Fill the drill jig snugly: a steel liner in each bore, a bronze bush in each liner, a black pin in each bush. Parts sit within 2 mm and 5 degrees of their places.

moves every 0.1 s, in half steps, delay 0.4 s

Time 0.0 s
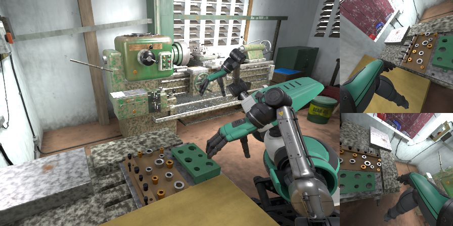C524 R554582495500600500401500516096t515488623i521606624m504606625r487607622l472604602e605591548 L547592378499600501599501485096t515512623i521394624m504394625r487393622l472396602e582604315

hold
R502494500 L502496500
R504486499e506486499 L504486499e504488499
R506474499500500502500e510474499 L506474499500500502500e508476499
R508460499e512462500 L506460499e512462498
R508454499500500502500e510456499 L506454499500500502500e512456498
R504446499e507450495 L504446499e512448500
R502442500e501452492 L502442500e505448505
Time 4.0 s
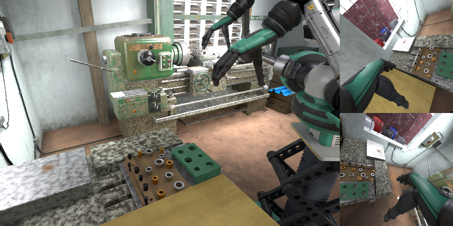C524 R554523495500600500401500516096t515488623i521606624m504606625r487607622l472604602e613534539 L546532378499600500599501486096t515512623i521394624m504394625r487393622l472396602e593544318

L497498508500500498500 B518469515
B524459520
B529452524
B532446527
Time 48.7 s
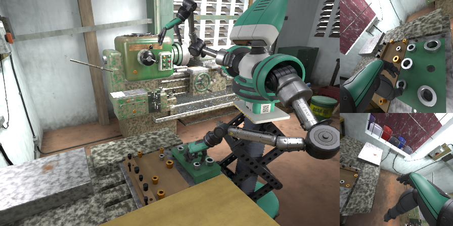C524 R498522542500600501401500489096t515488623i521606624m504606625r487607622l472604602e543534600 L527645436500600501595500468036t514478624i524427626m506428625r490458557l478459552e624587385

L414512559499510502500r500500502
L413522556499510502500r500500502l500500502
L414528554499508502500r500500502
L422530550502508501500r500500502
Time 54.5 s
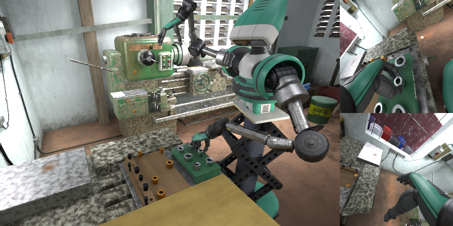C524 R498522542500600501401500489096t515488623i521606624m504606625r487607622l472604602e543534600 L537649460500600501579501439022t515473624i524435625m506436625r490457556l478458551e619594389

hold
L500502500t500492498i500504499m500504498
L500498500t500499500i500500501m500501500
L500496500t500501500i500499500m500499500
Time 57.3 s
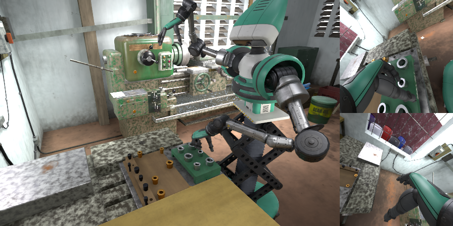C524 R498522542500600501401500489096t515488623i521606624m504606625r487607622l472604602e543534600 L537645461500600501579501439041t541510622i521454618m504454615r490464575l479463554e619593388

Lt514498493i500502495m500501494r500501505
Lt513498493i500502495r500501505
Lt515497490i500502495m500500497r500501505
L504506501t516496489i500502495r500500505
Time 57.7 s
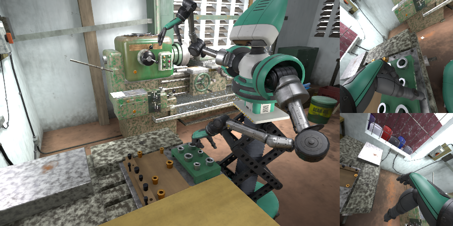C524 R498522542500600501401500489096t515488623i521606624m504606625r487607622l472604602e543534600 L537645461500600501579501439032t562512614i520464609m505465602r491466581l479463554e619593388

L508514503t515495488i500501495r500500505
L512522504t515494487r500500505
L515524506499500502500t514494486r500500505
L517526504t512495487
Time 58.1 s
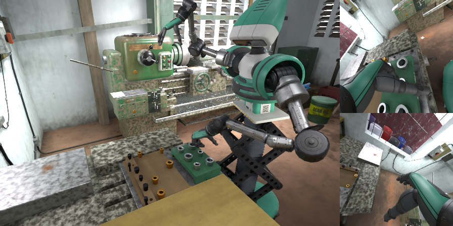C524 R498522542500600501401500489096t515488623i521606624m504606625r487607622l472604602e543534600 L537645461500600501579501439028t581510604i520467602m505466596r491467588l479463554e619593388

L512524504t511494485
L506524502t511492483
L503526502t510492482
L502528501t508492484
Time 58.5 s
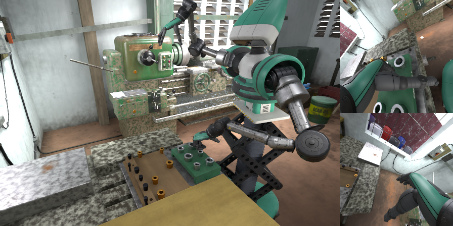C524 R498522542500600501401500489096t515488623i521606624m504606625r487607622l472604602e543534600 L539648461500600501579501439021t601503588i520468597m505466596r491467595l479463554e620593389

L501530498
L501536498i500499501m501499502r500498503
L504542498i499498504m501498504r499496505
L504540498i499497506m500496506r499494507
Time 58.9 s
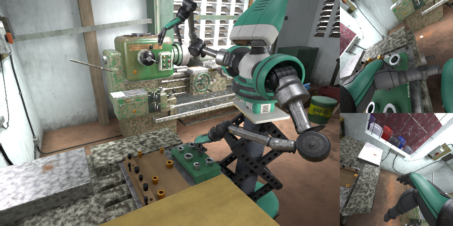C524 R498522542500600501401500489096t515488623i521606624m504606625r487607622l472604602e543534600 L540653462499600501579501439012t615494567i520468597m505466596r491467597l479462554e622595390

Li500496507m499495507r499492509
Lm499494508r499490510
Li502494506m499494508r498489511
Li502494504m499494508r497489511
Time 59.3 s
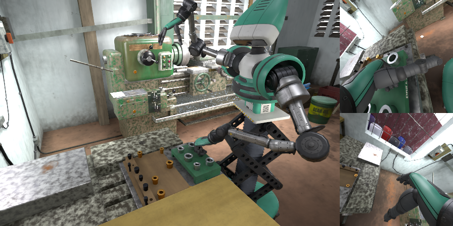C524 R498522542500600501401500489096t515488623i521606624m504606625r487607622l472604602e543534600 L540657462498600501579502439006t619489557i519469596m506467594r491468594l479462554e623596391

L502522497i502495502m500495508
L502504497i501496500m500497507
L504484498i500498498m501499505r498492507
L502476501i498502497m501501502r499497503
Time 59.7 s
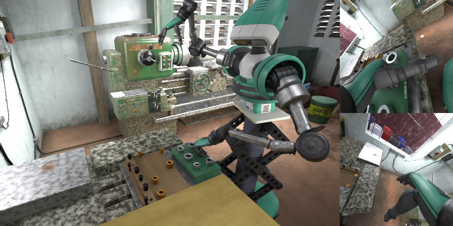C524 R499522542500600501401500489096t515488623i521606624m504606625r487607622l472604602e543534600 L540658462497600500579502439007t619489557i519468600m505465596r492466597l479462554e623597391

L497474508i498504498m501503496r500506494
L490474520m500502494r501508492
L482474536i500502500
L472478549
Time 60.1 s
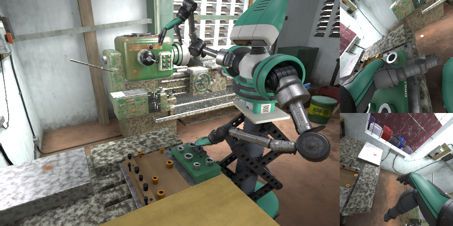C524 R498522542500600501401500489096t515488623i521606624m504606625r487607622l472604602e543534600 L541656462499600500579501439010t619489557i521464599m505463602r490459605l479462554e623596391

L468486556
L468496556
L471504551
L480512535
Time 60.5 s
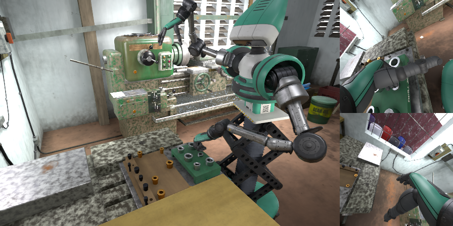C524 R498522542500600501401500489096t515488623i521606624m504606625r487607622l472604602e543534600 L539651466499600501579501439007t619489557i519468597m506465597r490466598l479462554e620598392

L488516521
L497524508
L500526503
L501528498
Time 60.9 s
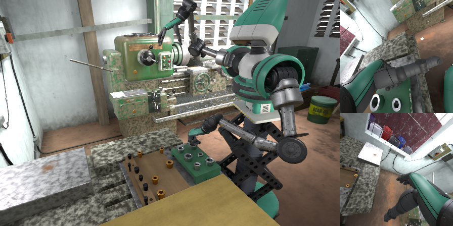C524 R498522542500600501401500489096t515488623i521606624m504606625r487607622l472604602e543534600 L533650476500600501579500439007t619489557i519468598m506465596r490466597l479462554e613608402

L503532500
L503538500i500498503r500497503
L503542500i500496505r500495506
L505540496i501493508m500499502r499492509
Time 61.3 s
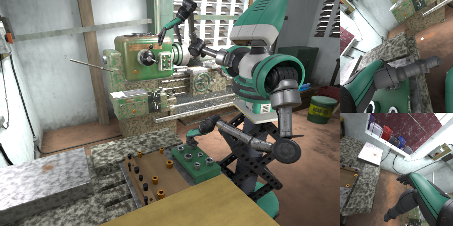C524 R498522542500600501401500489096t515488623i521606624m504606625r487607622l472604602e543534600 L531654479499600501579501439007t619489557i519469597m506465596r490467596l479462554e612610405

Li501490511r498490511
Li501489512m499498503r498489512
Li501489512m500500501r499489511
L504526498i502489511m500500499r500490510
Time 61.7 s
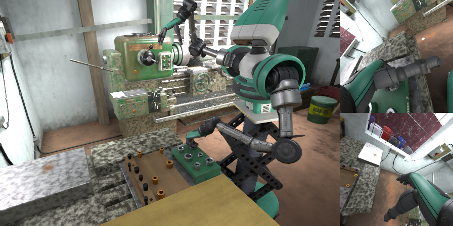C524 R499522542500600501401500489096t515488623i521606624m504606625r487607622l472604602e543534600 L531657479498600501579503439005t619489557i519471594m506466595r491469593l479462554e612610406

L504514498i501489510r501493508
L502494497i499490508r501496504
L497478493i498492506m500501499r501501500
L489468492i499499500r502506493
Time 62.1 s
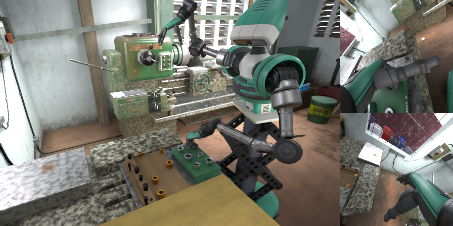C524 R499522542500600501401500489096t515488623i521606624m504606625r487607622l472604602e543534600 L531658479497600501579503439007t619489557i519469598m505465598r489465599l479462554e613610406

L473466486i498506494r501506493
L455472477i499507493r500503496
L437482467i499505495
L430496464
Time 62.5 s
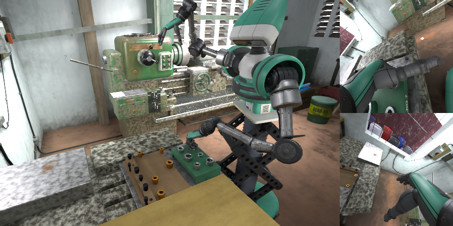C524 R498522542500600501401500489096t515488623i521606624m504606625r487607622l472604602e543534600 L531656479499600501579501439011t619489557i520460606m506465596r490461603l479462554e612610405

L441508470
L462514480i500501499
L484516491
L497522498
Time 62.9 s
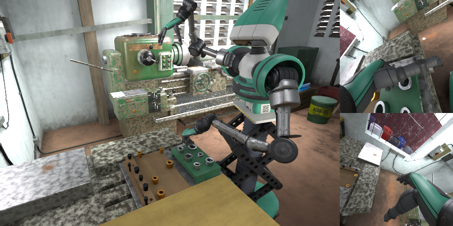C524 R498522542500600501401500489096t515488623i521606624m504606625r487607622l472604602e543534600 L523650475500600501579501439007t619489557i519467599m506466596r491467597l479462554e606609404

L500526500
L500530500
L503536500498500499500i500499502r500498502
L504542498i501497504r499496505
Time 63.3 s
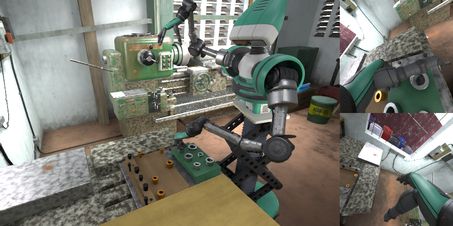C524 R498522542500600501401500489096t515488623i521606624m504606625r487607622l472604602e543534600 L515652470500600501579501439006t619489557i519468598m506466596r491467597l479462554e602608404

L505538496i501495507r499494507
L505528496i501493508r499493508
Li501491510r499491510
Li500490510r499491510
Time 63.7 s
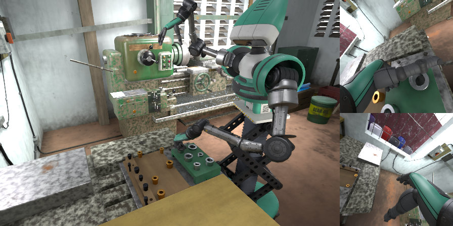C524 R498522542500600501401500489096t515488623i521606624m504606625r487607622l472604602e543534600 L514656471499600501579502439005t619489557i519470595m506466596r491468594l479462554e602609405

Li500490510
L504524498
L504504498r500494506
L505484496i501492507r500495504
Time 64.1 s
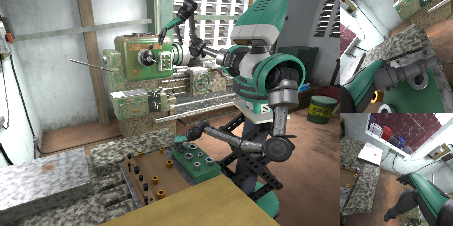C524 R499522542500600501401500489096t515488623i521606624m504606625r487607622l472604602e543534600 L514657471498600501579502439006t619489557i520469597m506466596r490467597l479462554e602609406

L503476500i500496503r501499500
L502474497i499504495r502504495
L509474487501498498500i499507493r501505495
L515476472500496500500
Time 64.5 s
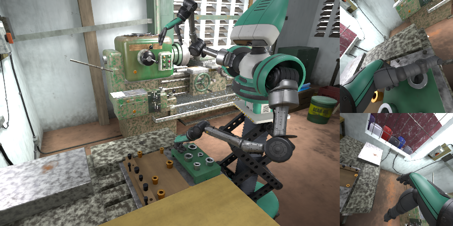C524 R499522542500600501401500489096t515488623i521606624m504606625r487607622l472604602e543534600 L515657470498600500579502439007t619489557i520466601m506466596r490464601l479462554e603609405

L525480454500492500500i500503497
L529486442500492500500r500501499
L530494441500492500500
L528504447500492497500
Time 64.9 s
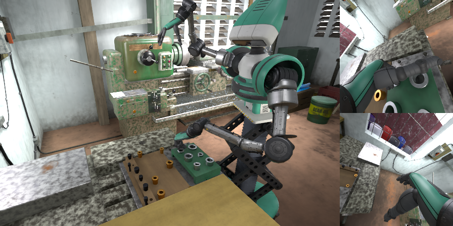C524 R498522542500600501401500489096t515488623i521606624m504606625r487607622l472604602e543534600 L515652469500600501579501439008t619489557i519465601m506466596r491465599l479462554e603608403

L521512464500494497500
L511518478
L504524491
L502528497
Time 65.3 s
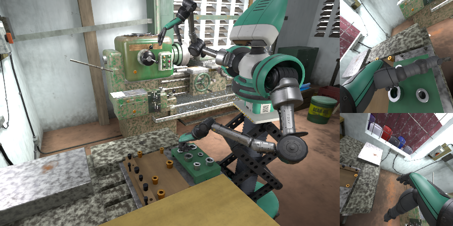C524 R498522542500600501401500489096t515488623i521606624m504606625r487607622l472604602e543534600 L521649459499600501583501444006t619489557i519468598m506466596r491467597l479462554e610602396

L503530500
L503534500500500500500r499499501
L503540500i500498503r499497503
L503544500i500496506m500499501r499494506
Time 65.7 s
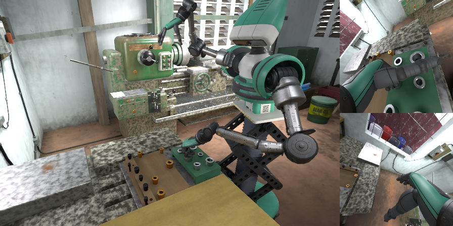C524 R498522542500600501401500489096t515488623i521606624m504606625r487607622l472604602e543534600 L524652453500600501584500446006t619489557i519468598m506466596r491467597l479462554e614599393

L503536500i500494508m500499502r499492508
Li501492510m500499501r499491510
Li502489511r499490511
Li502489511m500500499r499490511
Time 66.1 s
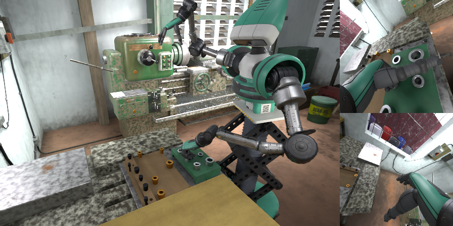C524 R499522542500600501401500489096t515488623i521606624m504606625r487607622l472604602e543534600 L523656453499600501584502446005t619489557i519470595m506466595r490469594l479462554e614600394

Li500489510
L504516498i498490508r499492508
L505494496i498492506r498495506
L503480495i498494504r499498503
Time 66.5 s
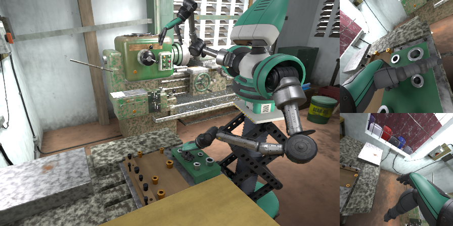C524 R499522542500600501401500489096t515488623i521606624m504606625r487607622l472604602e543534600 L523658453498600501584502446006t619489557i520469598m506465597r490467597l479462554e615600394

L501474496i499501498r501503496
L505472486500498500500i499506494r501505493
L517474473500494500500i499506494r501504495
L524480456500492500500i499504496
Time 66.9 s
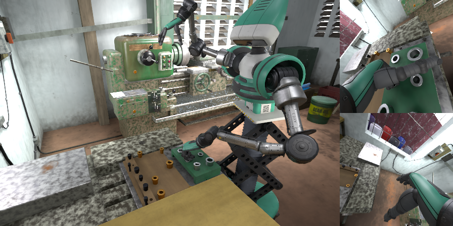C524 R498522542500600501401500489096t515488623i521606624m504606625r487607622l472604602e543534600 L524657453499600500584501446009t619489557i522463603m506465596r490462603l479462554e615600393

L531488443501492498500r500501499
L530498441501492498500
L528504447500492500500e530448475
L520510462500494500500e522466486
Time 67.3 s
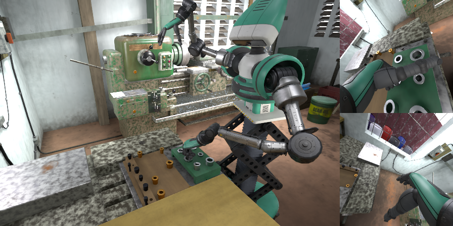C524 R498522542500600501401500489096t515488623i521606624m504606625r487607622l472604602e543534600 L525652450499600500585501447008t619489557i520466599m506465596r490465598l479462554e616596390

L512514479
L504518491
L501524498
L500526500
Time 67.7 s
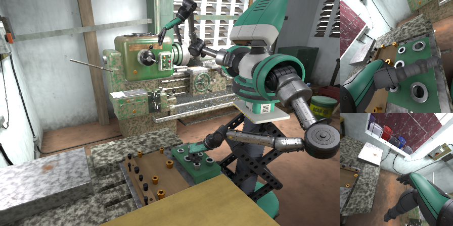C524 R498522542500600501401500489096t515488623i521606624m504606625r487607622l472604602e543534600 L531651439500600501588501453007t619489557i519468597m506465596r490466597l479462554e623584383

L504534501r500498503
L504538501i500500501m500500502r500495507
L506542502500500497500i500499504m500500503r499493510
L506538502i501497507m500500503r498491510
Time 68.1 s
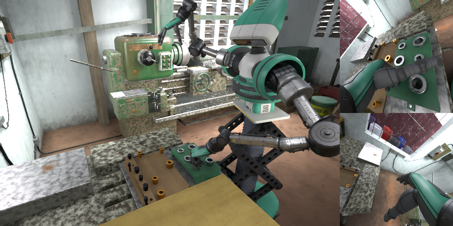C524 R498522542500600501401500489096t515488623i521606624m504606625r487607622l472604602e543534600 L532653436499600501589501454007t619489557i519468597m506465596r491468595l479462554e624583383

Li501494508m500499503r498489510
L508526503i501492509m500498503
Li500490509m500497502r501489509
Li500490508m500497500r499491508
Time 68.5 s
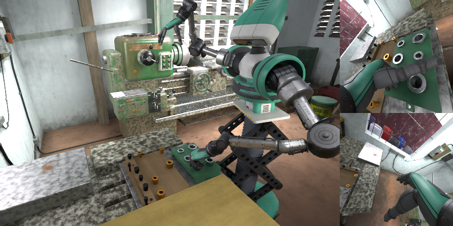C524 R498522542500600501401500489096t515488623i521606624m504606625r487607622l472604602e543534600 L532657435498600501589502454005t619489557i519471595m506467596r491468596l479462554e625585384

L506524502i501490506m500498499r500492506
L506504499i502491505m500500498r499495505
L507484497i502493505m500502499r499498503
L506474499i501498502r501504499
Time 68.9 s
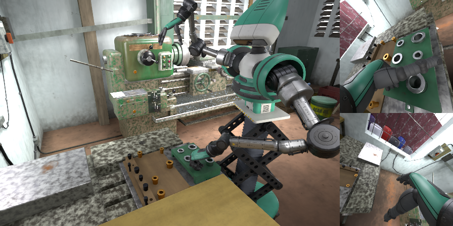C524 R499522542500600500401500489096t515488623i521606624m504606625r487607622l472604602e543534600 L532657436497600500589502454006t619489557i519469598m506465597r490466598l479462554e625586385

L506470502501502498500i501505497r502507494
L522472511501506498500i500507496r501504495
L536474518500510500500i499505496
L547480527500514500500i499503498
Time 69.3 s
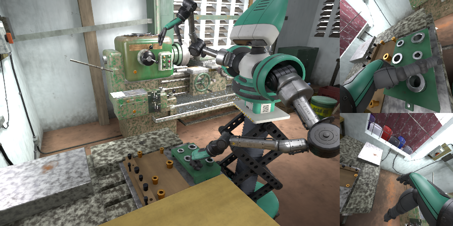C524 R498522542500600501401500489096t515488623i521606624m504606625r487607622l472604602e543534600 L533656436499600500589501454011t619489557i520461602m506464596r489461602l479462554e625584384

L554488531500516500500
L557496531500516500500
L552504527501516498500
L536512518501512498500
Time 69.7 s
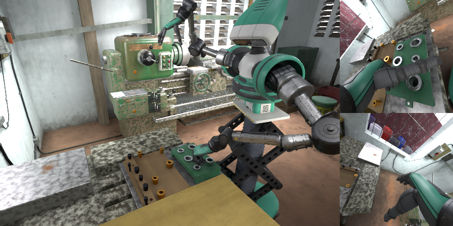C524 R498522542500600501401500489096t515488623i521606624m504606625r487607622l472604602e543534600 L536651437500600501587501451007t619489557i520467599m506465596r491467597l479462554e625577381

L520520510
L508524503500502500500
L502528501
L500528500
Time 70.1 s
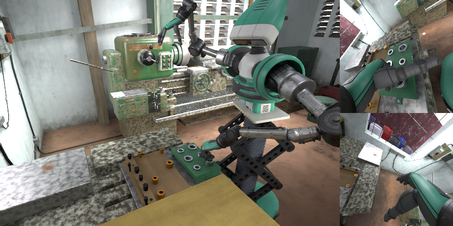C524 R498522542500600501401500489096t515488623i521606624m504606625r487607622l472604602e543534600 L547650443500600500581501442007t619489557i520468598m506465596r491467597l479462554e626569378

L503532500
L504540498i500496503r499496505
L503544495i500495504m500498503r499494508
L503536495i500493506m500498503r499491510
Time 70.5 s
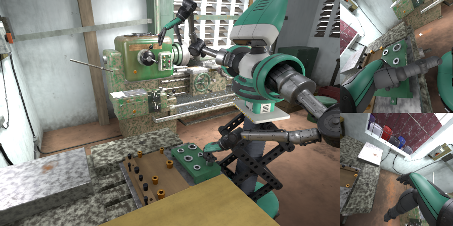C524 R498522542500600501401500489096t515488623i521606624m504606625r487607622l472604602e543534600 L549654444499600501579501439006t619489557i519469597m506465596r491467596l479462554e628572379

L505526496i501493508m500498503r499490511
L506524495i501492510r498489511
Li502492510m500499501r497489511
Li501492510m500501499r499489511
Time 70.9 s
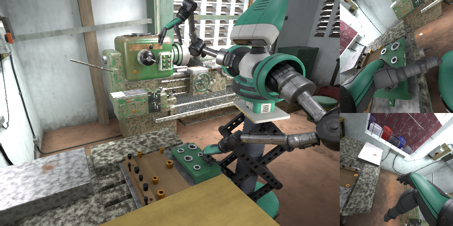C524 R498522542500600500401500489096t515488623i521606624m504606625r487607622l472604602e543534600 L549658445498600501579502439006t619489557i519469596m506466596r491469594l479462554e629576381

L505514496m500501498r499490510
L505492496m500501498r499491509
L497472493r499493506
L483452490i501498501r500500499
